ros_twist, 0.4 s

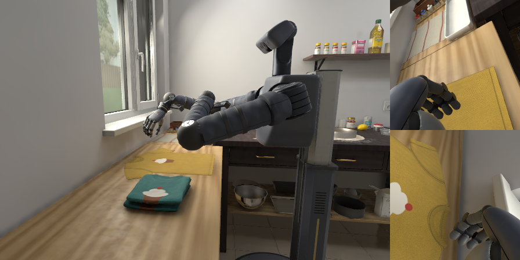R 665 -196 976, 27 -10 -96, 34 94 0, 44, tips 15 17 124, 21 76 125, 4 77 125, -12 77 122, -27 79 109. L 374 -97 980, 0 1 -100, -33 95 1, 44, tips 15 -17 125, 21 -76 125, 4 -76 125, -12 -77 122, -27 -79 109. Base. Camera 275 966 1206, 13 -98 -17, -99 -14 0

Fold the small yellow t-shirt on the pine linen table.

right_twist: {linear: {x: 0.061, y: 0.002, z: -0.090}, angular: {x: -0.02, y: -0.07, z: 0.39}}
right_gripper: {position: 0.044}
right_thumb: {thumb_x: 0.000, thumb_y: 0.000, thumb_z: 0.000}
right_index: {index_x: 0.000, index_y: 0.000, index_z: 0.000}
right_middle: {middle_x: 0.000, middle_y: 0.000, middle_z: 0.000}
right_ring: {ring_x: 0.000, ring_y: 0.000, ring_z: 0.000}
right_little: {little_x: 0.000, little_y: 0.000, little_z: 0.000}
left_twist: {linear: {x: -0.041, y: -0.106, z: -0.092}, angular: {x: 0.00, y: 0.00, z: -0.37}}
left_gripper: {position: 0.044}
left_thumb: {thumb_x: 0.000, thumb_y: 0.000, thumb_z: 0.000}
left_index: {index_x: 0.000, index_y: 0.000, index_z: 0.000}
left_middle: {middle_x: 0.000, middle_y: 0.000, middle_z: 0.000}
left_ring: {ring_x: 0.000, ring_y: 0.000, ring_z: 0.000}
left_little: {little_x: 0.000, little_y: 0.000, little_z: 0.000}
cmd_vel: {linear: {x: 0.000, y: 0.000}, angular: {z: 0.000}}
